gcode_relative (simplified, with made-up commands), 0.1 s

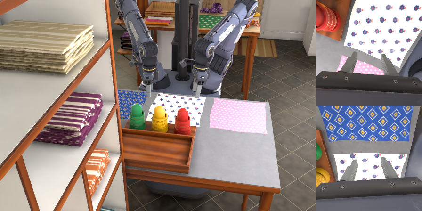R 333 -114 90, 0 -2 -100, -100 -6 0, 56. L 364 119 129, 5 -11 -99, -96 -29 -2, 56. Base. Camera 1716 233 940, -82 -18 -55, -20 98 -2

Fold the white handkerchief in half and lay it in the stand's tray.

T1 G91 G1 X-0.5 Y9.8 Z-9.2 A0.3 B-0.2 C-1.1 S55.7
T2 G91 G1 X-6.4 Y3.6 Z-12.4 A1.3 B0.5 C-3.2 S55.9
